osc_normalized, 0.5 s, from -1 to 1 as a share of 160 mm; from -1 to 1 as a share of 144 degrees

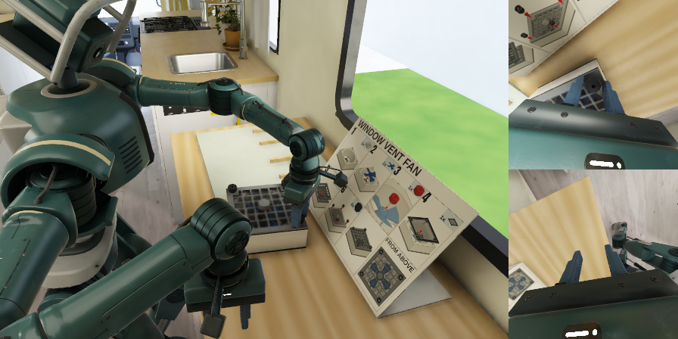R 294 -397 1028, 0 2 -100, -100 2 0, 43. L 506 -97 954, 0 -1 -100, -65 -76 0, 35. Base. Camera 281 -722 1543, 14 81 -56, 99 -17 0

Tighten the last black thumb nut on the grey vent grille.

[0.000, 0.000, 0.000, 0.000, 0.000, 0.000, 0.23, -0.003, 0.004, 0.001, -0.003, 0.002, 0.447, 0.36, 0.000, 0.000, 0.000]
